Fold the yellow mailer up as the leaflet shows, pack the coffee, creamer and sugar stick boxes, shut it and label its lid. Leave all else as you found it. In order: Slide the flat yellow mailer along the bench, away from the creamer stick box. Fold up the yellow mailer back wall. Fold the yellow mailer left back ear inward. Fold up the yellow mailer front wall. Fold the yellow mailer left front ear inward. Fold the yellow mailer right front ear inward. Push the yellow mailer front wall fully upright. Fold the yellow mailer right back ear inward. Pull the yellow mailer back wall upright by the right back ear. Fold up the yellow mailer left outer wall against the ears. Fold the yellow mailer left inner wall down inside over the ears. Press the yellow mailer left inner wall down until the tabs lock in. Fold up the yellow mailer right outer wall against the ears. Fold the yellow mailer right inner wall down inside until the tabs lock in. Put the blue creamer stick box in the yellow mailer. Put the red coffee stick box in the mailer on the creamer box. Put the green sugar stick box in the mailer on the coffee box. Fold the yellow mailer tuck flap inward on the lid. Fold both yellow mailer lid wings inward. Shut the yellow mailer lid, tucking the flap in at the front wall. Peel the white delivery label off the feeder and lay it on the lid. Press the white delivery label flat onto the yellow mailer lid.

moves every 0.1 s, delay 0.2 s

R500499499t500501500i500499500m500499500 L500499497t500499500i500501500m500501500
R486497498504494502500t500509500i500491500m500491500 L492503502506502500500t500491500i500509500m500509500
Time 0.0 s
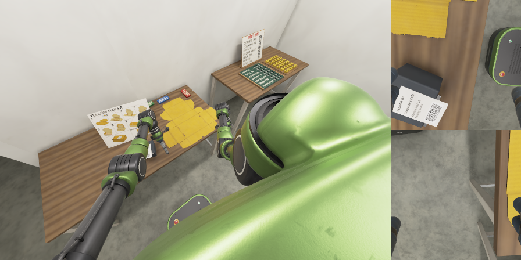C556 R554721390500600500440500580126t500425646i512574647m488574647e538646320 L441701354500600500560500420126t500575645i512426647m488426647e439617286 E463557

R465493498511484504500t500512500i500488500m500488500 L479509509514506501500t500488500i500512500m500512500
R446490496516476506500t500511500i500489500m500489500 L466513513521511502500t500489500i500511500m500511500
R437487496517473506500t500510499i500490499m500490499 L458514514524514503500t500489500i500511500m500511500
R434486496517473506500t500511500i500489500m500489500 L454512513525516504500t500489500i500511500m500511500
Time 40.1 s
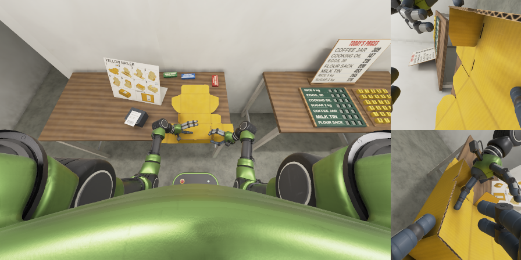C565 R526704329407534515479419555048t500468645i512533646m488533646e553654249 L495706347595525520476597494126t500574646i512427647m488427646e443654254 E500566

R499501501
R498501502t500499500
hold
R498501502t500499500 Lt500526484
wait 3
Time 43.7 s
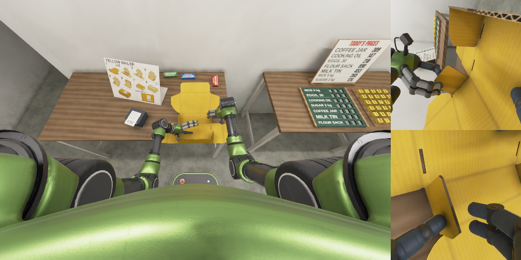C565 R526707371449584519414449495020t500483641i512520643m488520643e551651274 L495706347595525520476597494126t500574645i512427647m488427646e443654254 E500566

R465518502498511489500i500502501m500502501 Lt500525485
R472522504498510491500
R479521505499508493500t500499500
R488515503499505495500t500502500
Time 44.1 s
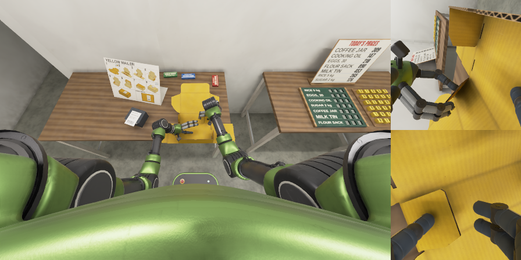C565 R514711371465591523407463508046t500465647i512528647m488528647e545650277 L495706347595525520476597494126t500574646i512427647m488427646e443654254 E500566

Rt500503500
Rt500504499
Rt500504499
Rt500504499
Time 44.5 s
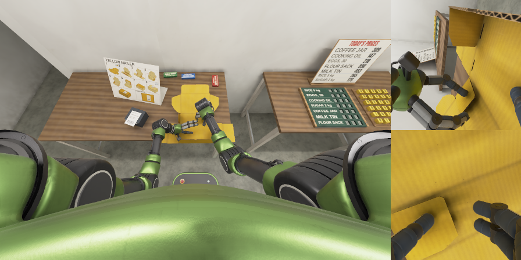C565 R510716371472593524406468514045t500466647i512528647m488528647e541648281 L495706347595525520476597494126t500574646i512427647m488427646e444654254 E500566

Rt500504499
Rt500503499
R500499499i500499499m500499499
R505491488501500501500t500505499i500495499m500495499
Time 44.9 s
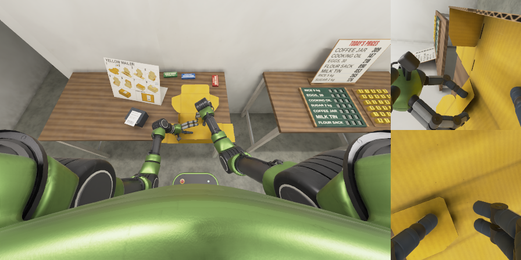C565 R510716371472593524406468514040t500471646i512528647m488528647e541648282 L495706347595525520476597494126t500574646i512427647m488427646e444654254 E500566

R510482475501501502500t500511497i500491498m500491498
R516472468502506503500t500519494i500485496m500485496
R519465469503512505500t500527488i500478492m500478492
R524456478505524508500t500520491i500483494m500483494 Lt500526485
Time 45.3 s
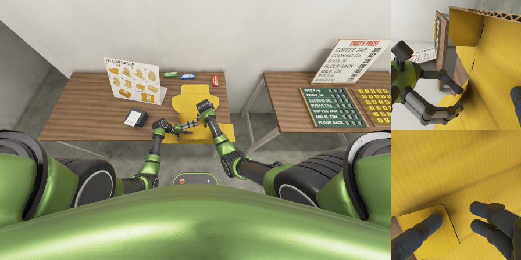C565 R512712366471592525407467514027t500478644i512522646m488522646e543650277 L495706347595525520476597494126t500574646i512427647m488427646e444654254 E500566

R526450488506535511500t500489506i500507504m500507504
R522457505508543514500t500482509
R514471521509547516500t500482508i500513505m500513505
R508486532508549517500t500492503
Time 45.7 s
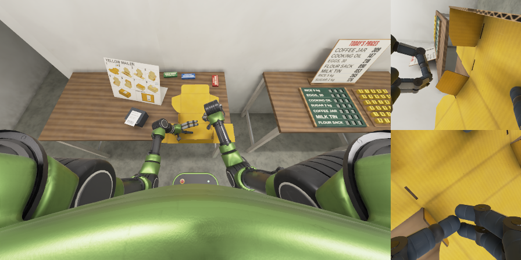C565 R520696360472587540419456539003t500491640i512511643m488511643e548653265 L495706347595524520476597494126t500574646i512427647m488427646e444654254 E500566

R506494536507551518500
R507499534505552518500 Lt500526483
R508501530503552518500
R510504524500552518500 Lt500525484
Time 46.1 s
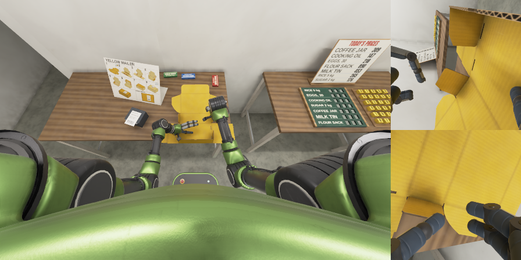C565 R524691371485578561463438569025t500478645i512520646m488520646e549653267 L495706347595524520476597494126t500574646i512427647m488427646e444654254 E500566

R511505518497552518500
R510507511494552518500
R508508505492552518500
R506509500489552517500
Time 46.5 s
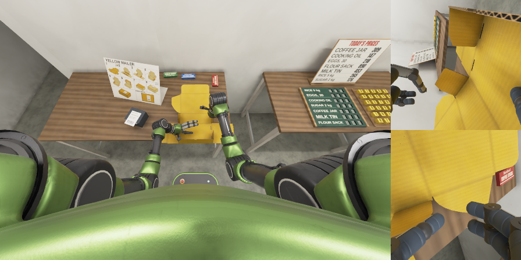C565 R528692379508577563523437574025t500478646i512521646m488521646e548651273 L495706347595525520476597494126t500574645i512427647m488427646e443654254 E500566

R503509495487551517500
R498508491484550517500
R494508487482549517500
R489505485479549517500
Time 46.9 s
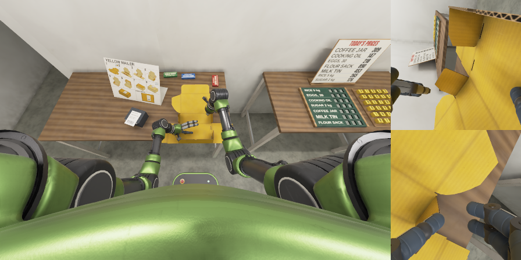C565 R531695378524588542574455551025t500478646i512521646m488521646e547649280 L495706347595525520476597494126t500574645i512427647m488427646e444654254 E500566

R485502484479546516500 Lt500526485
R487500489484532512500
hold
hold
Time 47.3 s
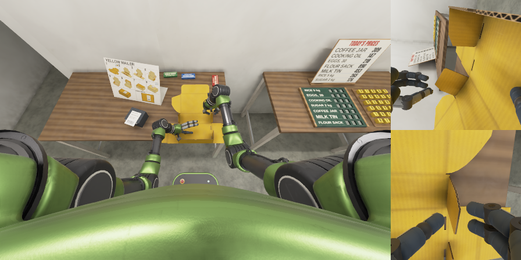C565 R527697372520598506598480508025t500478646i512521646m488521646e547647285 L495706347595525520476597494126t500574646i512427647m488427646e443654254 E500566

R499500499 Lt500526484
hold
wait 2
R502518502493500499500t500501500
R505534504487500499500t500506498i500496499m500496499
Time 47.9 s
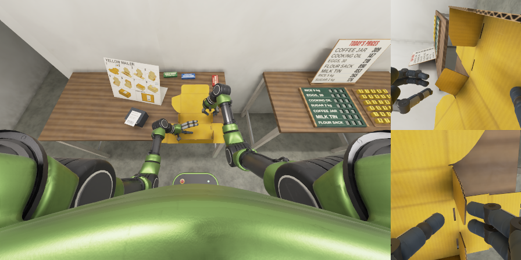C565 R526697371516599500599484501025t500478646i512521646m488521646e548647287 L495706347595525520476597494126t500574646i512427647m488427646e444654254 E500566

R506542504485500499500t500504500i500497500m500497500
R506540502488500499500t500503500i500501500m500496500
R505535499t500507498i500495499m500495499 Lt500527483
R505529497t500516493i500487496m500488496
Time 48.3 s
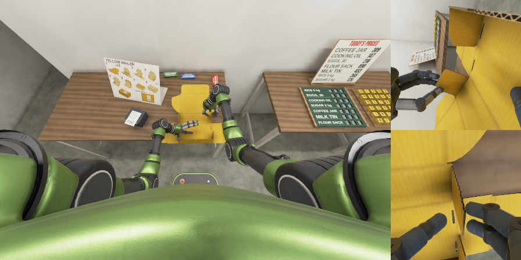C565 R527706372517598489598483503020t500482645i512519646m488519646e547643294 L495706347595525520476597494126t500574646i512427647m488427646e444654254 E500566

R503518497t500503501i500496501m500496501
R501509498t500499503i500498502
Rt500491504i500500502m500505502
Rt500495501i500496500
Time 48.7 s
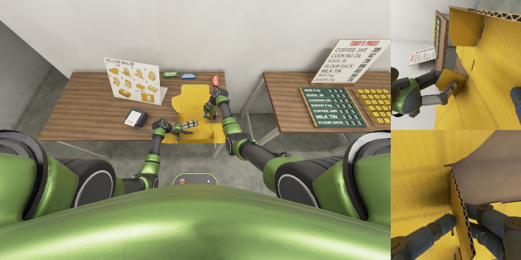C565 R529716371518597483598482504001t500492642i512511644m488511644e547641298 L495706347595525520476597494126t500574645i512427647m488427646e443654254 E500566

Ri500495500
Ri500495500
Ri500495500
Rt500508497i500495497m500494498
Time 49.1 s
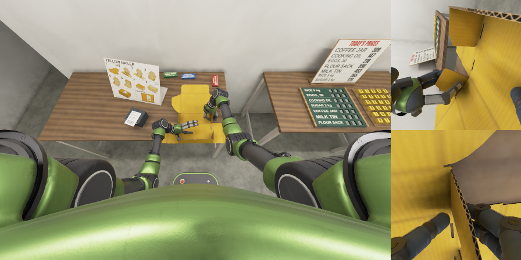C565 R529717371518597483598482504011t500484645i512510646m488515646e547641298 L495706347595525520476597494126t500574645i512427647m488427646e443654254 E500566

Rt500519491i500487493m500485494
Rt500527485i500481489m500478490
Ri500481489
R499499500501500500500t500521488i500478488
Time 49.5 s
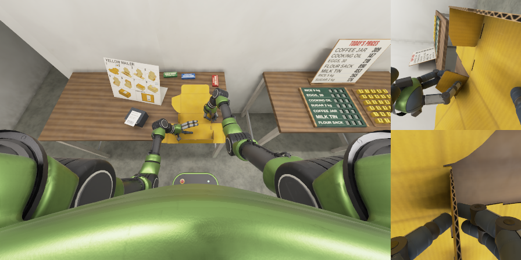C565 R529717371518597483598482504001t500490643i512506645m488510645e547641298 L495706347595525520476597494126t500574645i512427647m488427646e443654254 E500566

R499498495510500500500t500520489
R499498490521500500500 Lt500527484
R499498485529500500500
R499499483532499500500 Lt500527484
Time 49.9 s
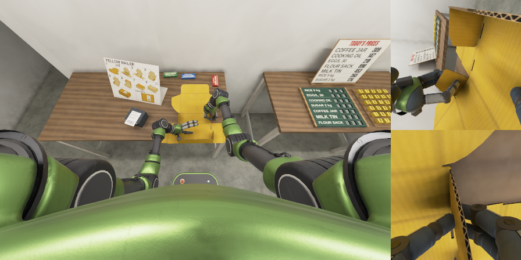C565 R529717371518597486598482503000t500492642i512506645m488507643e548642295 L495706347595525520476597494126t500574645i512427647m488427646e443654253 E500566

R499501482533499500500
R499502482532499500500 Lt500526484
R499504482532500500500
R498506483532500500500
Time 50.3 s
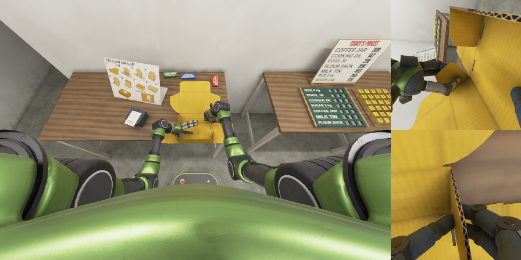C565 R529717367518596521598483497000t500492642i512506645m488507643e550652270 L495706347595524520476597495126t500574646i512427647m488427646e443654254 E500566

R498509483533500500500
R498513483532499500500
R498516485530499500500
R498519487526499500500
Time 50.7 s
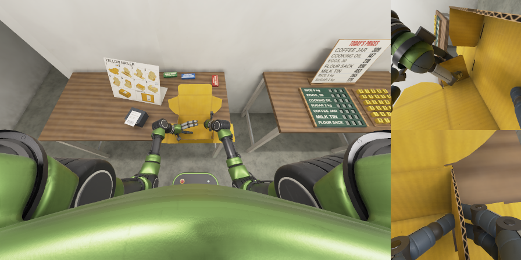C565 R528718363517581556599486491000t500493642i512506645m488507643e554654248 L495706347595524520476597494126t500574646i512427647m488427646e443654254 E500566

R500521490521500500500t500519490i500477487m500486493
R502518493513501499500
Rt500520488i500479490
Lt500525484
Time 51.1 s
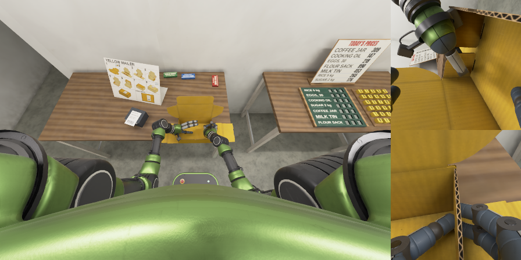C565 R528720360516558580599490487000t500493642i512507645m488506643e557653237 L495706348595524520476597495126t500575646i512427647m488427646e443654255 E500566

hold
Lt500524484
L497510497t500518489i500502500m500502500
L498494497t500500498i500505500m500506500
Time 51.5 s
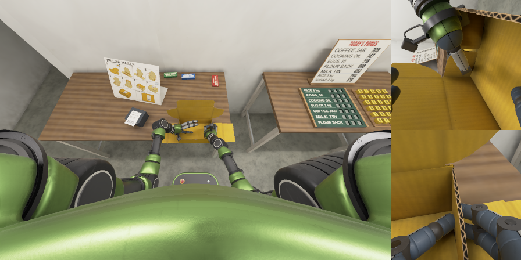C565 R529721360517554583599491486000t500493642i512507645m488506643e558653237 L495706348595524520476597495126t500575645i512427647m488427646e444654255 E500566

L498471497t500493501i500507500m500507500
L496460497502498504500t500487502i500509500m500508500
L493461499504498514500t500484505i500507502m500507502
L489475498505499523500t500497501i500500499m500501500
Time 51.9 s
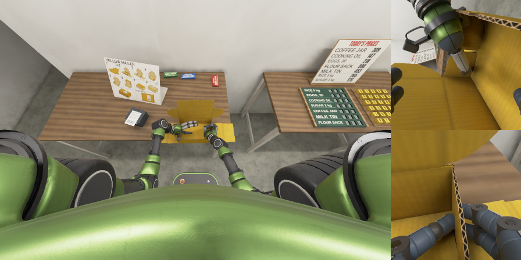C565 R529721360517554583599490486000t500493641i512507645m488506643e558653236 L495704347595524521476597495125t500575643i512432647m488433647e444654252 E500566

L487485498506498528500t500498500i500501500m500501500
L486490499507498531500t500487501i500511501m500511501
L486492499507498532500t500498499i500503499m500503499
L486491499507498532500t500492501i500507501m500506501
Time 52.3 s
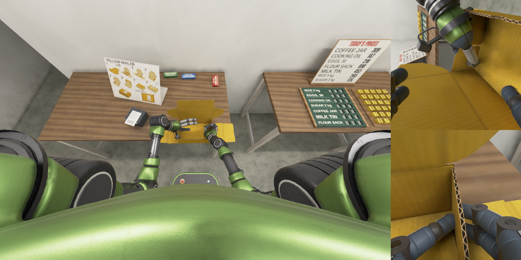C565 R529721360517554583599490486000t500493641i512507645m488506643e558653236 L491693346587543524455590499109t500564646i512437647m488437647e444654247 E500566

L486492498506498532500t500505499i500497499m500496499
L486492498506498532500t500504499m500497499
L486492499507498532500t500502499i500499499m500499499
L486490507512496527500t500498500i500502500m500502500
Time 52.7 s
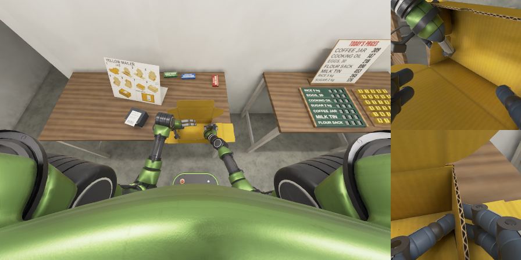C565 R529721360517554583599490486000t500493642i512507645m488506643e558653236 L486691345564570530425566504096t500556647i512443647m488443648e443654245 E500566

L485487516518494521500t500501500i500500499m500501500
L484484526524493514500t500495501i500504501m500505501
L483483532528492510500t500483501i500513501m500514501
L485484538527493507500t500497499i500504500m500504500
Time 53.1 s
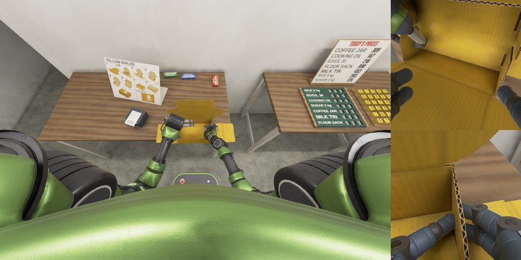C565 R529721360517554583599490486000t500493641i512507645m488506643e558653236 L480688347537583543407537507099t500558646i512443647m488442647e442654245 E500566

L487488545523495505500t500500498
L491493549515497504500t500506499i500497499
L494498549508498502500t500500499i500500499m500500499
L494499530502500499500t500496500i500504500m500504500
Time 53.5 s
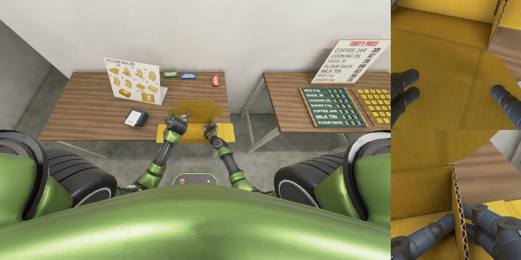C565 R529721360517554583599490486000t500493642i512507645m488506643e558653236 L474682360524568569404525509086t500552646i512449647m488449647e441654244 E500566

R500512497500499500500 L492499503498502496500
L487499472494505492500t500491500i500508500m500507500
L482498452492507488500t500479498i500517499m500517499
R499512497 L476502448488509484500t500467494i500526497m500526497
